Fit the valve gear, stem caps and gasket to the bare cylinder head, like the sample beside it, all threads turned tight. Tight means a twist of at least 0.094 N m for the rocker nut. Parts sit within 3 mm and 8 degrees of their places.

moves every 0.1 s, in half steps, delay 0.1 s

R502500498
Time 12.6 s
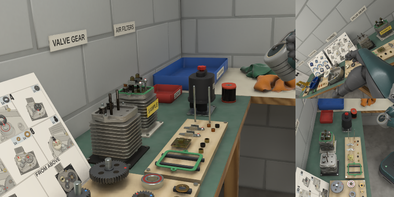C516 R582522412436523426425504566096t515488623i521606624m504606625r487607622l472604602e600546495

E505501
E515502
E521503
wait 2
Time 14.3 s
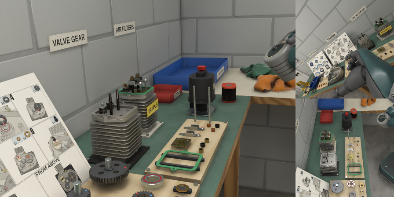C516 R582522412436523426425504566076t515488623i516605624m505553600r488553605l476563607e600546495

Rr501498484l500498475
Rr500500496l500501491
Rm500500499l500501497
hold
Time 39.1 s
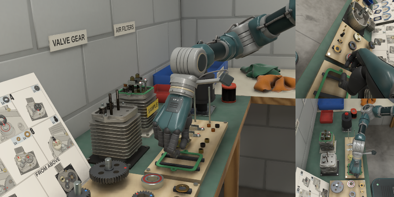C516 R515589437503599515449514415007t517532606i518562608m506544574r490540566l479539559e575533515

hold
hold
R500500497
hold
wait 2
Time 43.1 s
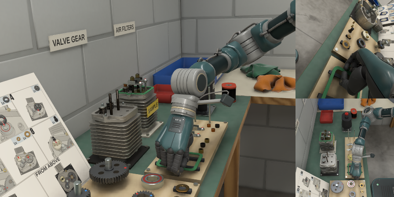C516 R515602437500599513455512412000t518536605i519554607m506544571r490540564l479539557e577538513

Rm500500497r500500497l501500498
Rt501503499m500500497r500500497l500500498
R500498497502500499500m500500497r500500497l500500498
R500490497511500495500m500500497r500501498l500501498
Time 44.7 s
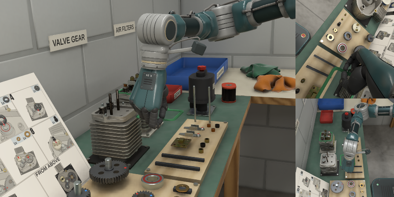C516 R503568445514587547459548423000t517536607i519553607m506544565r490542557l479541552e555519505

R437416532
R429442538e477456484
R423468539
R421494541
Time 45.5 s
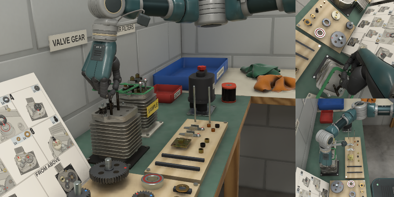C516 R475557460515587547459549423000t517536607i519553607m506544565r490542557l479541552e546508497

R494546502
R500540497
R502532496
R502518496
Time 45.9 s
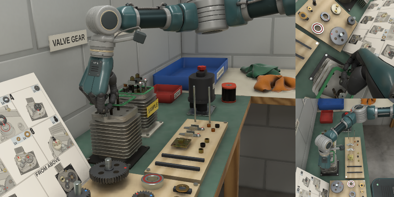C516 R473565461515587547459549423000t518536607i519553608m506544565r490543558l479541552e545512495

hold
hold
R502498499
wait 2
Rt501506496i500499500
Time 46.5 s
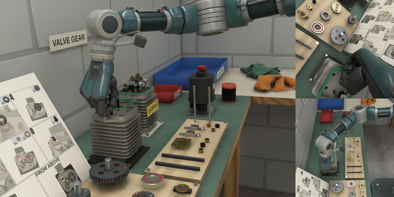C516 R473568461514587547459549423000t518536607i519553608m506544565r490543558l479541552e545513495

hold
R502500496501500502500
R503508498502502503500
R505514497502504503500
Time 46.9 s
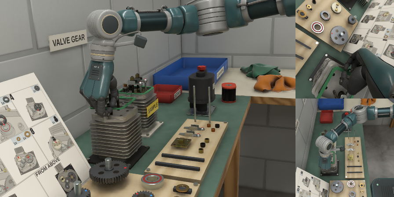C516 R473568461514587547459549423000t518536606i519553608m506544565r490543558l479541552e545513495

R503514498
R503512498501500502500
R500510497
R500508497
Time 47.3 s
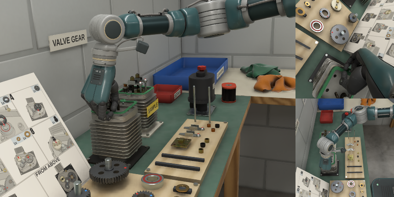C516 R474571462513587548457549424000t518536606i519554608m506544565r490543558l479541552e546515496

R500504497
hold
hold
R502498496
R500494497
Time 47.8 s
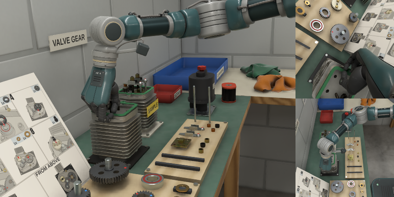C516 R473572462513587548457549424000t518536606i519553608m506544565r490543558l479541552e546515496

R502490499
R502488499
hold
hold
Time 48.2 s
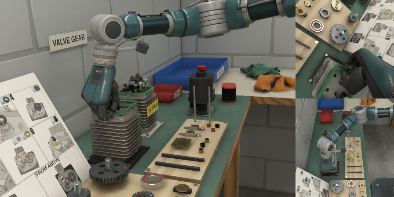C516 R473570462513587548457549424000t518536606i519554608m506544565r490543558l479541552e546515496

hold
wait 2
R503498498495500506500
R503496498488500511500e515502521
R503496500491500509500
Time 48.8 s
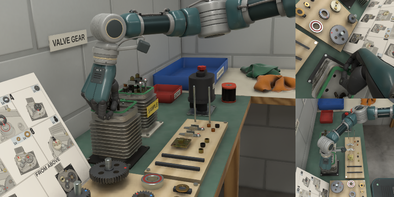C516 R473570461512587547457547423000t518536606i519554608m506544565r490543558l479541552e547515497

hold
hold
hold
hold
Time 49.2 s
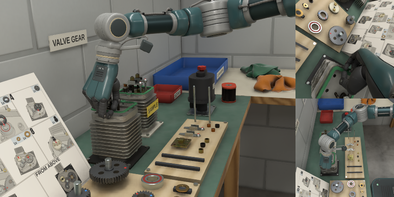C516 R473570462509590544455542421000t518536606i519554608m506544565r490543558l479541552e549515499

hold
R503502498500498500500
R502508496
R500510497
R500508497
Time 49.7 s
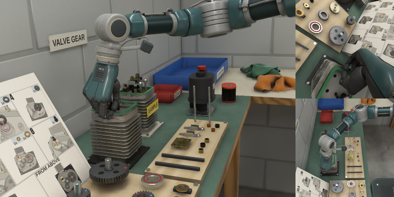C516 R473571462508590543456542421000t518536606i519554608m506544565r490543558l479541552e549515499

hold
hold
hold
Rt500503499i500499500
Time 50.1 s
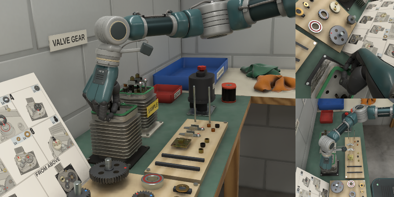C516 R473572462508590544456542421000t518536606i519554608m506544565r490543558l479541552e549516499

Rt501500500i500499500
Rt500499500i500501500
Rt500498500i500502500
Rt500497500i500503500
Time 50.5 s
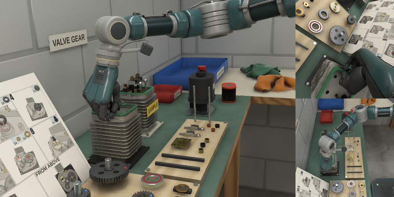C516 R473572462508590544456542421000t518535607i519554608m506544565r490543558l479541552e549516499

Rt500497500i499504500
Rt500495500i499508500m500499504r500498502l500499502
Rt500497500m500500506r500498504l501498503
Rm500500506r500499503l500499505
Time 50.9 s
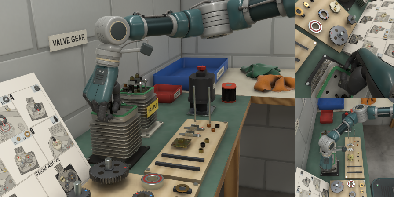C516 R473572462508590544456542421004t518532607i518559608m506544565r490542558l478541553e549516499

Rm500500505r500500502l500499504
Rm500500504r500500502l500500503
hold
R500492497r500500502l501500502
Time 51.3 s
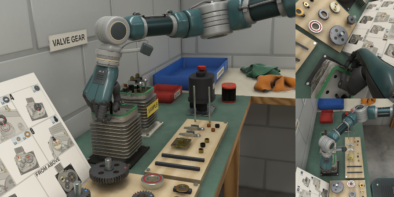C516 R473572462508590544456542421008t518530607i518563608m506543573r490541562l478539558e549516499

R502480499r500500502
R503462498r500500502
R503444498r500500502
R513434501500498503500
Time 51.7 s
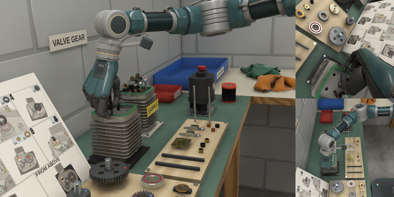C516 R474567462508590544456542421008t518530607i518563608m506544574r490541565l479539560e549514500

R533436506497498507500
R544448511497498510500
R541466510499498508500
R528482505
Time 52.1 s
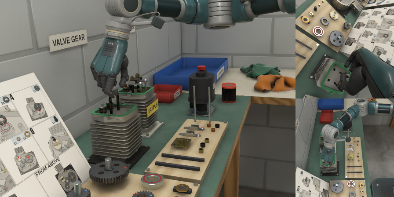C516 R480555464503591542455539420008t518530607i518563608m506544574r490541566l479539560e553510506

hold
R502498496500498500500
hold
R500500497500500500500
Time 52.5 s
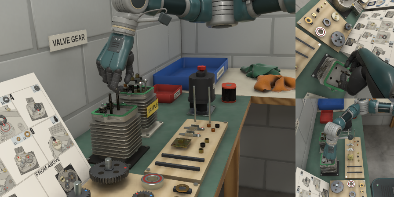C516 R482553464501591542455538419008t518530607i518563608m506544574r490541566l479539560e556510509

Rt500499501i500501502
Rt500494508i498510510
Rt501479517i497525517
Rt500466516i498534513
Rt498468508i500527505
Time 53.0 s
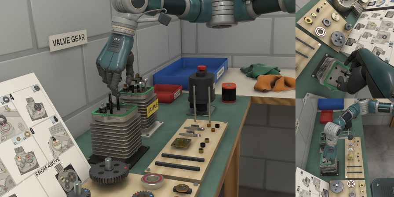C516 R482553464501591542455538419031t519517620i515582623m506544574r490541566l479539560e556510509

Rt497478500
Rt497489498i500508498
hold
hold
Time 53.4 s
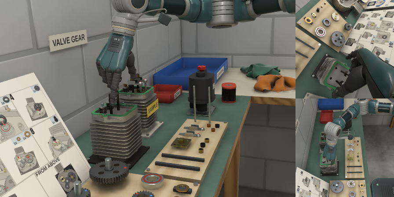C516 R482553464501591542455538419070t515488623i515604624m506544574r490541566l479539560e556510509

Ri500501500
hold
hold
R519498503499498506500t500501501i500498501
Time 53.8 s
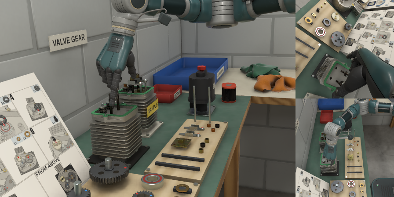C516 R482553464501591542455538419073t515487623i515606623m506544574r490541566l479539560e556510509

R538498510495496511500t500507502i500493502
R555506515494494516500t500512502i500489502
R559514515495494518500t500514501i500488501e573516552
R556524514494494519500i500488500e573518544
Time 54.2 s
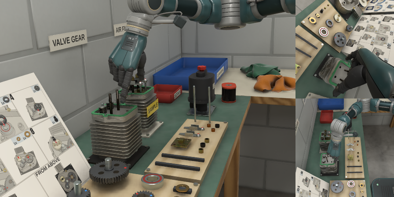C516 R488554466494592540455533417063t515493624i515599625m506544574r490541566l479539560e564512515

R551532511494494519500i500490500e574520539
R547540511495494518500t500504499i500489500e575526533
R544544511494494516500t500509500i500489500
R544544511494492516500t500511500i500489500
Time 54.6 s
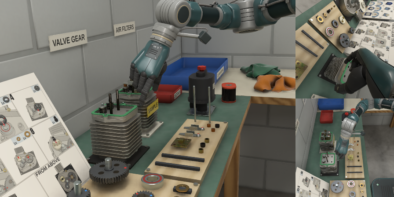C516 R498560469480591536454524414045t515504625i515585626m506544574r490541566l479539560e579516524

R544546511495492518500t500510500i500488500
R544546511495494518500t500509500i500495500
R542546512494494516500t500509500i500495500
R542544512494494516500t501502500
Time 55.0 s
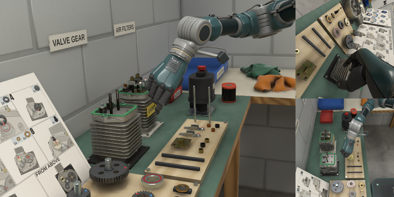C516 R508571472465589531457514411025t515517625i515571626m506544574r490541566l479539560e595520528

R542546512495494518500t500502499i500492499m500500499r500500499l500500499
R543546509494494519500t500502500i500499500m500500501r500499501l499500500
R541544510495494518500t500503499i500498499l500501500
R537544508496494515500t500507499i500496499m500500499r500500499l500500499
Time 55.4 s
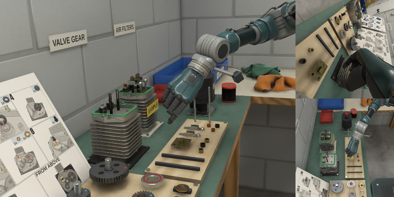C516 R516580474453585525460505409019t515521624i515567625m506544574r490540566l478539559e610522530

R529544507496496512500t500501500i500501500m499500500r500501500l501500500
R517538503t500503500i500498500m500500499r500500499
R507530500t500500501i500504501m500500501r500500501
R502516496
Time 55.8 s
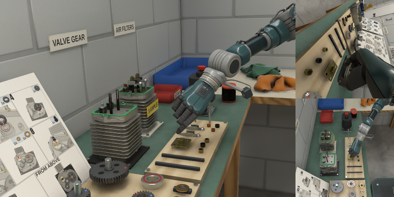C516 R520588476447582522462500408016t515524624i516566625m506544574r490540566l479539559e618523530

hold
Ri499501500
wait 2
R499508498500498500500
R498516497
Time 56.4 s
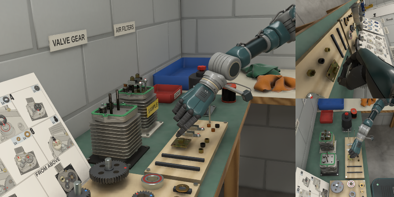C516 R521590476447582522462500408016t515525625i515569626m506544574r490540566l479539559e618524530

R498522497
R502522496
R502516496
R502512496
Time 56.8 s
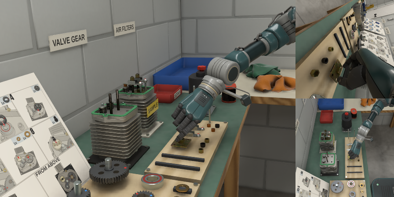C516 R520594476447582522462500407016t515525625i515569626m506544574r490540566l479539559e617525529

R500506497
hold
hold
hold
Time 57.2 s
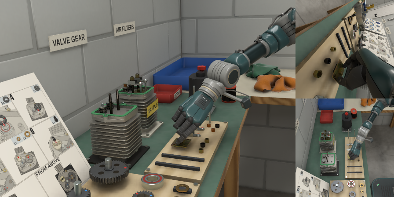C516 R520595476447582522463500407016t515525625i515569626m506544574r490540566l479539559e617526529

hold
hold
R500498497498500501500t500499499
hold
hold
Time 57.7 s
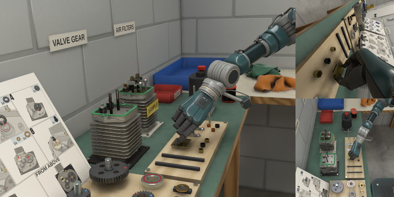C516 R520595476446582521463499407016t515525624i515569626m506544574r490540566l479539559e617526529

R500498497
Rt500500501
Rt500501501i500496500
Rt500504501i500494500
Rt500506500i500494500
Rt500506500i501494500
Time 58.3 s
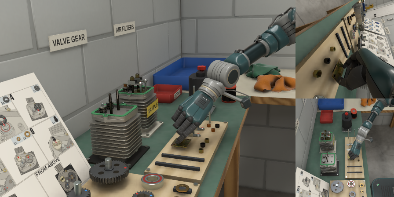C516 R520595476446582521463499407016t515524625i515567626m506544574r490540566l479539559e617526529

Rt500506500i501494500
Rt500505500i501494500
Rt500503499i500496499
Rt501508497i501492497m500500498r500500499l500500499
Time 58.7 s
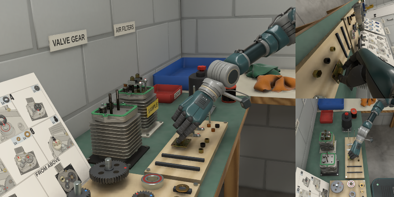C516 R520595476446582521463499407007t515530625i516561626m506544574r490540566l479539559e617526529

Rt502514496i502487495m500500497r500500497l500500497
Rt502516495i503486495m500500497
Ri503485495m500500497r500500497
Rm500500497r500500497l501501498
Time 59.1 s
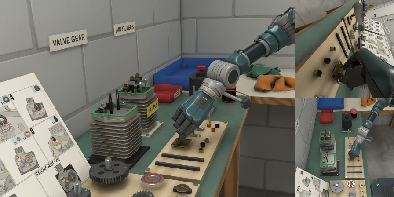C516 R520595476446582521463499407005t515531624i516559626m506544572r490540564l479539557e617526529

Rm500500497l501501498
Rm500500497r500500497l501501498
Rm500500497r500500497l500500498
R500496497
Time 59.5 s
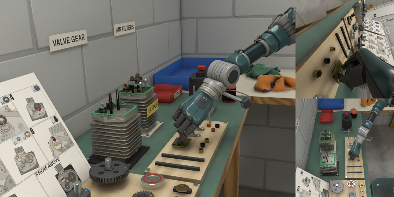C516 R520595476446582521463499407005t515532624i517559626m506544568r491540560l479540554e617526529

R496484498m500500497r499501497l500500498
R488464496
R465438492
R446416489m500501498r500501499l500501499
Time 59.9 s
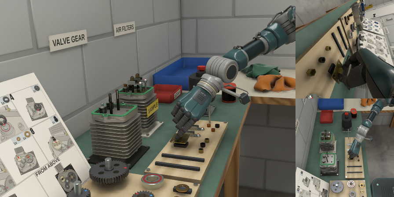C516 R518590476446582521462499407005t515532624i517559626m507544565r490541557l479540552e617525530

R432400489
R427394490
R429392489r500501499l500501499e435470501
R430394488e433468498
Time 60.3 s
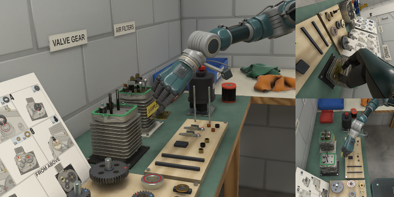C516 R504570474446582521462499407005t515532624i517559626m507545563r490542557l478541551e607521530

R428398487
R425410487501500502500
R419436488
R422468489
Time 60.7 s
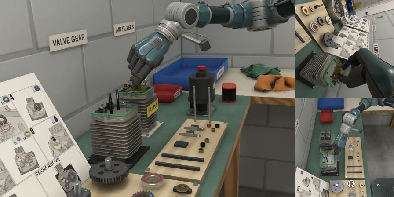C516 R488551473446581521462499407005t515532624i517559626m507545563r490542556l478542551e591515529

R443500491
R471520493
R492520496t503515495r500501500
hold
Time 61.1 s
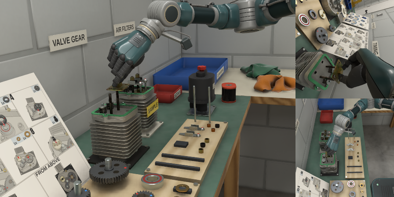C516 R478551471446582521462499407005t515532624i517559626m507545563r490542556l478542551e581516525

hold
hold
hold
R500504497498504501500
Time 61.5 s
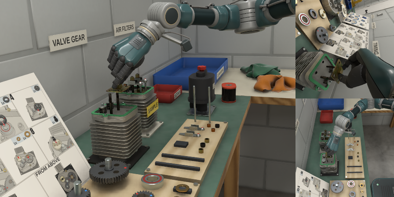C516 R478552471446581521462499407005t516532624i517560626m507545563r490543556l478542551e581516525

R500508497498506504500
R502510499498506504500
R502508499
R500506497
